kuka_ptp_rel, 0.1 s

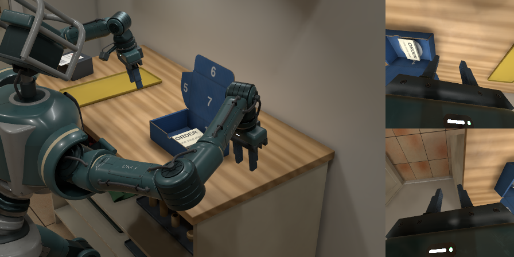R joints 137 72 -119 103 105 -92 21, 434 -381 177, 17 6 -98, -14 99 3, 37. L joints 99 49 -73 107 96 -101 49, 455 201 180, 19 -7 -98, 17 98 -4, 49. Torso joints 259. Base. Camera -385 -1276 964, 51 70 -50, 81 -59 0

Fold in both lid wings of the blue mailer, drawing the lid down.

R: PTP_REL {A1 -1.97, A2 -2.38, A3 1.41, A4 -2.48, A5 2.42, A6 1.64, A7 -5.76}
L: PTP_REL {A1 -0.79, A2 -0.26, A3 1.19, A4 -3.04, A5 0.61, A6 1.26, A7 -8.37}
